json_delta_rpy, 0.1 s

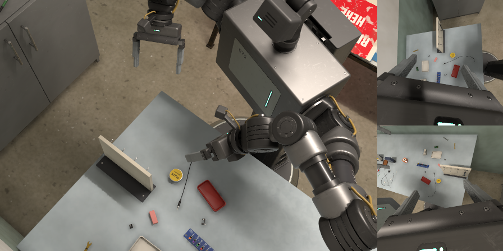R 367 -149 1261, 39 48 -79, 69 -72 -10, 110. L 382 118 1233, 38 -43 -82, -92 -10 -38, 110. Camera 691 441 2363, -25 -32 -91, -84 55 3

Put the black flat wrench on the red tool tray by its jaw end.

{"right": {"position": {"x": 0.3, "y": -0.1, "z": 8.9}}, "left": {"position": {"x": -1.0, "y": -0.4, "z": 9.5}}}
